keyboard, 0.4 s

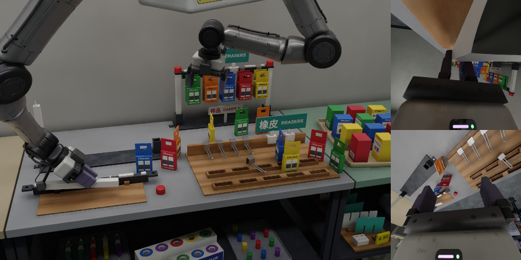R 36 462 1298, -8 99 11, 96 11 -27, 94. L -307 671 1069, 70 71 8, -11 0 99, 19. Base. Camera 1583, 0 43 90, 100 0 0

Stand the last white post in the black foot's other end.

R> d5 f11 s9 i10 q31 j5 L> d16 r83 w45 i8 e9 j11 x10
